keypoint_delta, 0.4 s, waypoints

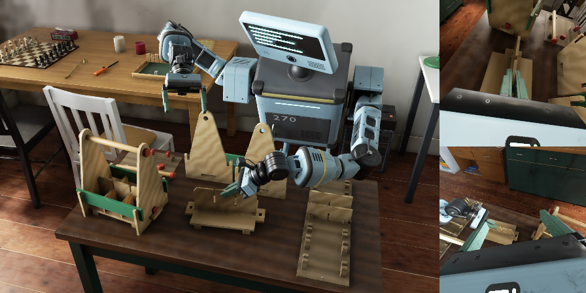R -123 634 1159, 10 53 -84, -96 -16 -22, 110. L -4 901 1059, -78 61 12, 17 2 98, 6. Base. Camera 1010, -1 56 83, 100 2 0

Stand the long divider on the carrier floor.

R500500500 L499510495500500498502502509
